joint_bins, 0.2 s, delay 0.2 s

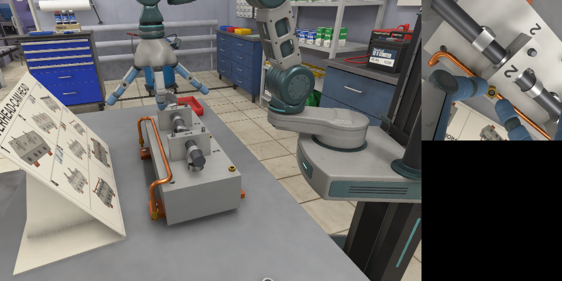R joints 17 -37 13 85 0 83 -90, 577 82 183, 0 0 -100, -35 94 0, 19, tips 0 -19 157, 124 0 138, 0 19 157, -124 0 138. Torso joints 546. Base. Camera 386 738 413, 8 -88 -47, -100 -8 -3

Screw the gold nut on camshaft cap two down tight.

136 118 132 124 128 128 42 16 128 130 128 128 128 128 128 126 128 128 128 128 128 128 128 128
